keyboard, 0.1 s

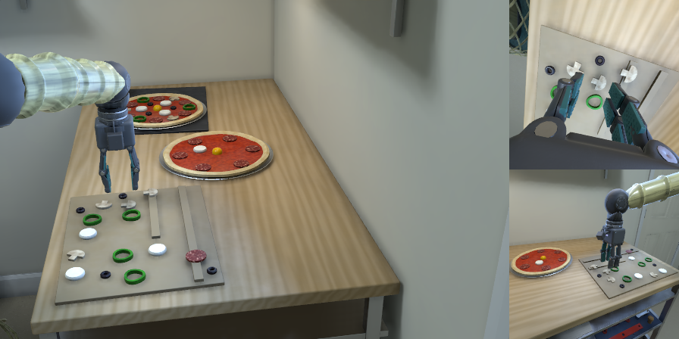R -307 637 1267, 0 100 0, 98 0 20, 47. Camera 715, 0 44 90, 100 1 0

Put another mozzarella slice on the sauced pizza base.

> a10 f3 s21 e1
